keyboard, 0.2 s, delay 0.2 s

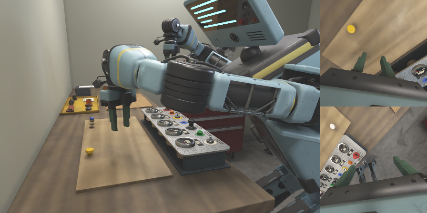R 53 76 1155, 0 100 0, 31 0 95, 110. L -131 230 689, 1 100 1, 64 -2 77, 41. Base. Camera 1152, 0 24 97, 100 0 0

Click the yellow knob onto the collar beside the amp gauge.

L> a32 f15 s11 q1
